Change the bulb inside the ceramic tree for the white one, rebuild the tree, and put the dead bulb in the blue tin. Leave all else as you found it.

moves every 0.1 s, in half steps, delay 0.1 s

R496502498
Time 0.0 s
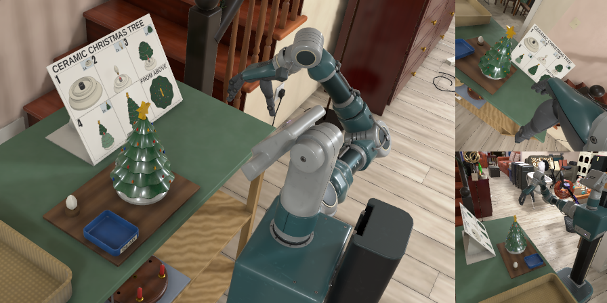C541 R536705529499600500410499544096t515488623i521606624m504606625r487607622l472604602e611716516

hold
Ri501500500r500489501l500498501
Ri502500500m501500500r500458494l502476507
Rm502500500r502436467l506446496
Rm502500500r503448447l507438468
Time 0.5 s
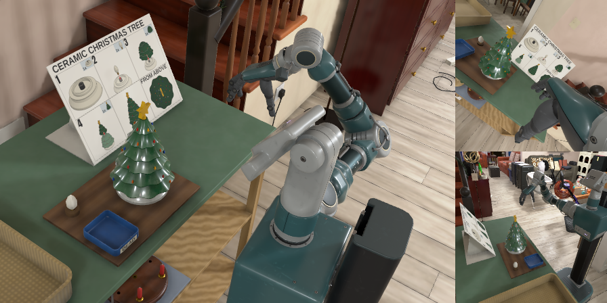C541 R536705529499600500410499544096t515488623i522605624m504606625r487578620l473590608e611716516

Ri501500500r502476456l504462454
Rl502488462
Rl500500484
Rr500501495l501500495
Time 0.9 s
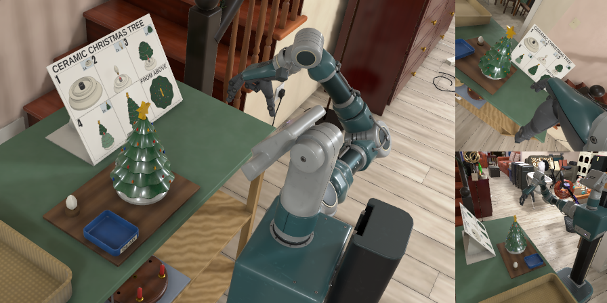C541 R536705529499600500410499544096t515488623i524605624m506606625r490540570l479539562e611716516

Rr500500498 B500500506
Rr500500498 B499501521
Rr500500498l500500499 B498502540
Rr500500498 B497503556
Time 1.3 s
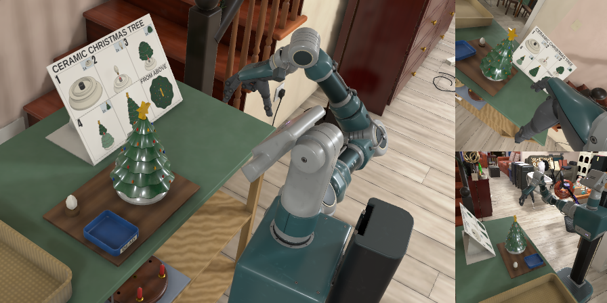C541 R532705528499600500409499541096t515488623i524605624m506606625r490540568l479539560e609716517

B498503562
B498503558
B499502544
B500501524
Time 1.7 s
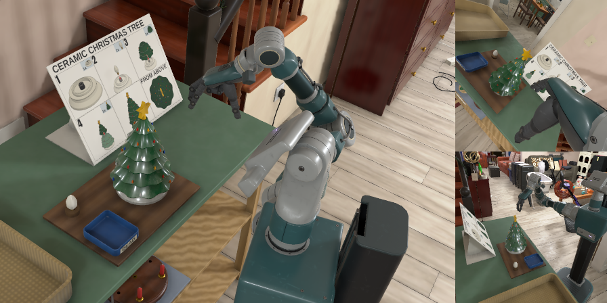C541 R509705519500600500403500524096t515488623i524605624m506606625r490540566l479539559e588717523

hold
hold
hold
hold
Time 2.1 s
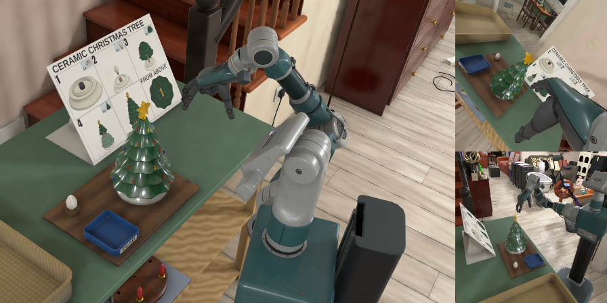C541 R509705520499600500403500523096t515488623i524605624m506606625r490540566l479539559e587718522

hold
R499486498t500503501i500494501m500497500
R499466498t500509501i500488501m500491500
R494436496500502500500t500512501i500486501m500488500
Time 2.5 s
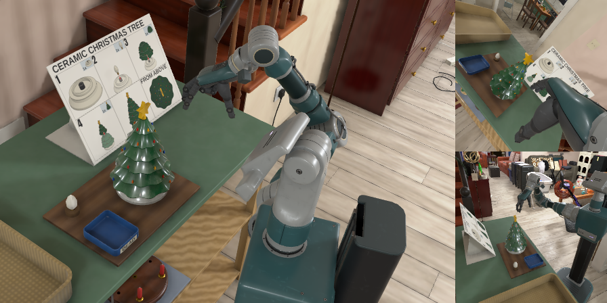C541 R509702520499600500403500523095t515491624i524599625m506603625r490540566l479539559e585716523

R482416495500504500500t500512500i500488500m500488500
R450422489500512500500t500511500i500489500m500488500
R415446481500522500500t500512500i500489500m500488500
R388474477501528497500t500514500i500489500m500488500
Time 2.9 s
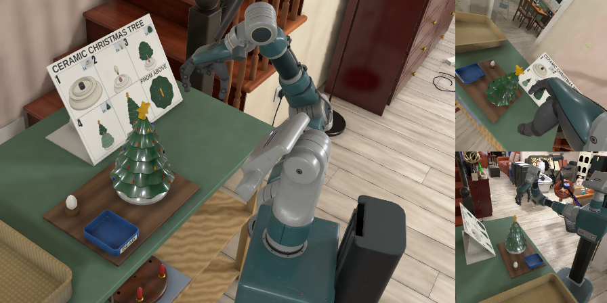C541 R503689519499600499404499529068t515504624i524585626m506589625r490540566l479539559e576707527

R382492478502530499500t500512500i500490500m500488500
R387500479502530499500t500510500i500495500m500490500e438440501
R402500481501526502500t500503500i500496500m500495500
R429496483501520502500t500502500m500497500
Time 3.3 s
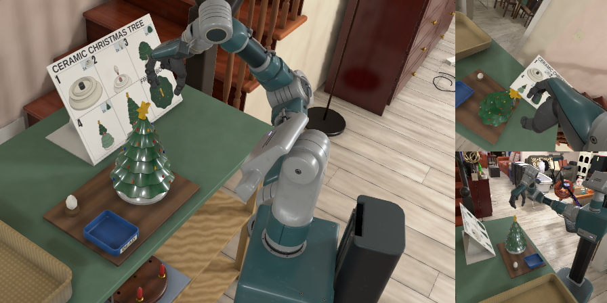C541 R480687515501600500412501548041t515518624i524575626m506575625r490540566l479539559e560694529

R454500489501512502500i500497500e478474495
R479500494501506502500t500508499i500495499m500495499r500501498l500501499
Rt500501500i500499500m500499500r500501500l500501500
Ri500502500
